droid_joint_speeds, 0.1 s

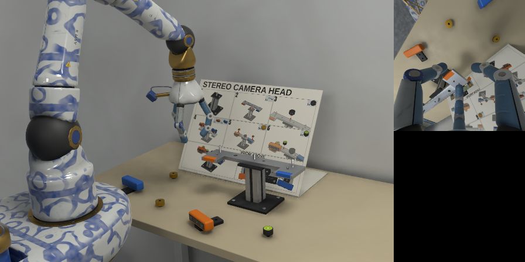R joints -17 15 -25 115 8 50 -27, 457 -36 188, 3 -1 -100, 97 25 3, 53, tips 0 -35 147, 30 17 146, -30 17 146. Torso joints 536. Base. Camera -533 -855 603, 74 60 -30, 61 -79 -7

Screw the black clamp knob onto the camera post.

[-0.47, -0.15, 0.25, 0.35, -0.16, -0.23, 0.47, 0.62, 0.000, 0.000, 0.000, 0.000, 0.000, 0.000, 0.000, 0.000, 0.000, 0.000, 0.000, 0.000, 0.00]
